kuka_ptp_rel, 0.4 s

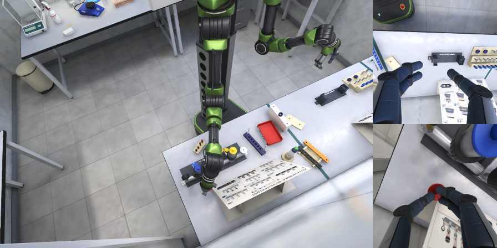R joints 46 19 80 -16 -62 -155, 461 -651 114, 1 -1 -100, -38 93 -1, 3, tips 0 -9 145, 12 10 146, -12 14 147. L joints 5 -3 135 -38 -98 -129, 447 323 271, 19 6 -98, 34 93 12, 48, tips 0 33 145, 12 -32 147, -12 -32 146. Torso joints 716. Base. Camera 626 -796 1218, -42 25 -87, 66 74 -10

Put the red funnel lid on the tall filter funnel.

R: PTP_REL {A1 -2.92, A2 -4.27, A3 19.02, A4 -4.22, A5 -16.61, A6 3.17}
R: GRIP(0.0)
R: SET_index({index_x 0.0, index_y -1.1, index_z -0.1})
L: PTP_REL {A1 0.00, A2 0.03, A3 -0.05, A4 0.00, A5 0.00, A6 0.01}
L: GRIP(48.5)
